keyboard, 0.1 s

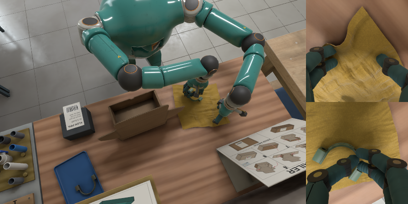R 194 830 361, -11 99 -9, -98 -9 18, 0, tips 0 -5 145, 12 6 146, -12 6 146. L 324 848 264, 0 100 0, -52 0 -86, 60, tips 0 39 146, 12 -38 147, -12 -38 147. Base. Camera 1646, 1 93 36, 100 -1 0

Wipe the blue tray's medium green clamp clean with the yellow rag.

R> d9 f4 s6
